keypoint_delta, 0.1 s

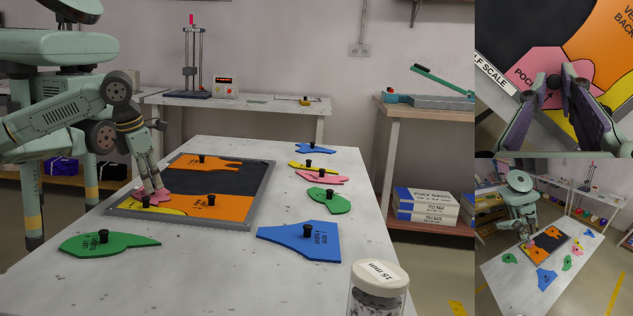R -200 342 990, 25 95 17, 55 0 -83, 18. Base. Camera 387, 1 26 96, 100 -4 0

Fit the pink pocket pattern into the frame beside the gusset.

R499503500502501495497500503 B500500500
